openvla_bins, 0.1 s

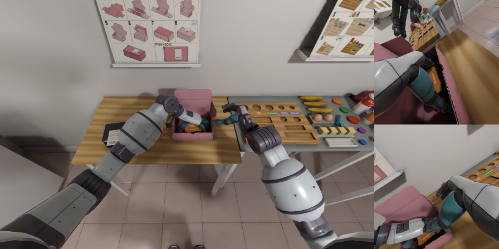R 162 -47 729, -72 -5 69, 57 -62 54, 89, tips 21 4 153, 30 113 155, 6 113 154. L 30 34 861, 2 56 83, -99 9 -4, 119, tips 22 13 152, 30 -130 154, 6 -132 154. Base. Head 0 52. Camera 719, 0 -62 -79

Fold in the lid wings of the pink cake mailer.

131 129 131 128 126 114 231 128 125 128 128 130 128 128 131 128 128 128 128 128 128 128 231 127 128 127 128 128 128 128 128 128 128 128 128 128 128
